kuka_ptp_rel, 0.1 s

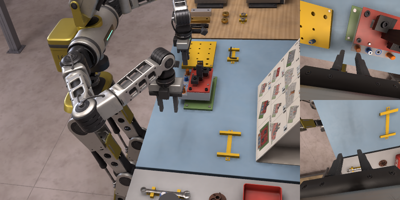R joints 96 64 -79 112 -81 104 -41, 395 -281 1079, 0 0 -100, 100 1 0, 40. L joints 95 39 -94 114 -87 88 -105, 388 123 995, 1 0 -100, 1 -100 0, 31. Torso joints 440. Base. Camera 670 -1291 2017, -24 72 -65, 97 22 -12

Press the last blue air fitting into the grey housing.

L: PTP_REL {A1 -0.51, A2 5.11, A3 -0.25, A4 1.80, A5 -0.83, A6 -0.12, A7 -3.28}
